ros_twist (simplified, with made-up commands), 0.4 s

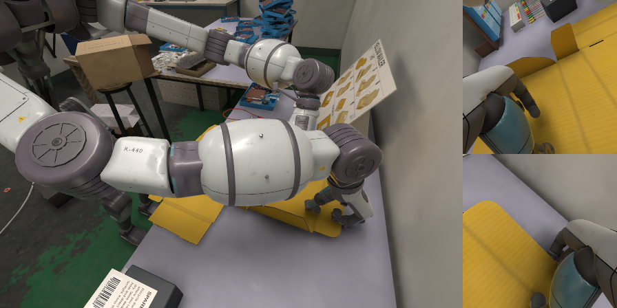R 953 -75 18, -35 -6 -93, 93 11 -36, 27, tips 24 25 133, 25 90 135, 8 54 93. L 829 60 54, -1 3 -100, -7 100 3, 28, tips 22 -25 151, 23 -90 148, 9 -56 78. Base. Camera 845 -413 533, -29 66 -70, 93 36 -5

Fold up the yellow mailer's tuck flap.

right_twist: {linear: {x: -0.003, y: 0.000, z: 0.001}, angular: {x: 0.00, y: 0.00, z: 0.00}}
right_gripper: {position: 0.027}
right_thumb: {thumb_x: 0.000, thumb_y: 0.000, thumb_z: 0.000}
right_index: {index_x: 0.000, index_y: 0.000, index_z: 0.000}
right_middle: {middle_x: 0.000, middle_y: 0.000, middle_z: 0.000}
left_twist: {linear: {x: -0.001, y: 0.001, z: -0.056}, angular: {x: 0.01, y: 0.00, z: 0.00}}
left_gripper: {position: 0.028}
left_thumb: {thumb_x: 0.000, thumb_y: 0.000, thumb_z: 0.000}
left_index: {index_x: 0.000, index_y: 0.000, index_z: 0.000}
left_middle: {middle_x: 0.000, middle_y: 0.000, middle_z: 0.000}
cmd_vel: {linear: {x: 0.000, y: 0.000}, angular: {z: 0.000}}
